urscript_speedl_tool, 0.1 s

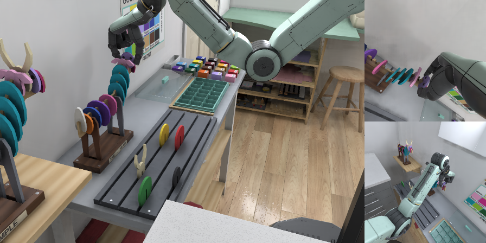R -158 357 1007, 2 99 13, -95 -2 32, 24, tips 20 27 149, 19 86 150, 8 54 76, -14 51 67. Base. Camera 580, 2 50 87, 100 -3 0

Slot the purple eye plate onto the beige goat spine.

speedl(in_tool([0.006, 0.000, 0.052, 0.00, 0.00, 0.00]), a=5)
rq_move(235)
set_thumb([0.000, 0.000, 0.000])
set_index([0.000, 0.000, 0.000])
set_middle([0.000, 0.000, 0.000])
set_ring([0.000, 0.000, 0.000])
set_base([0.000, 0.000, 0.00])
